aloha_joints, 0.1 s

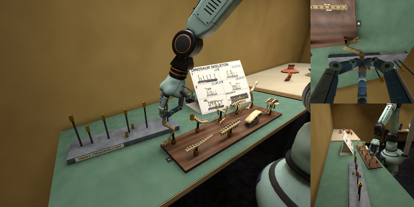R joints -29 1 131 4 23 -33, 344 217 162, 24 23 -94, 48 81 33, 9, tips 0 -13 146, 11 7 146, -11 6 146. Torso joints 284. Base. Camera -64 464 408, 82 -42 -39, -49 -87 -9
[-0.507, 0.018, 2.282, 0.069, 0.398, -0.585, 0.06, 0.000, -0.013, 0.146, 0.011, 0.007, 0.146, -0.011, 0.006, 0.146, 0.284, 0.000, 0.000, 0.000]

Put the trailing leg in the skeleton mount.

[-0.509, -0.016, 2.248, 0.058, 0.465, -0.571, 0.00, 0.000, -0.004, 0.142, 0.000, 0.000, 0.140, 0.000, 0.000, 0.140, 0.284, 0.000, 0.000, 0.000]
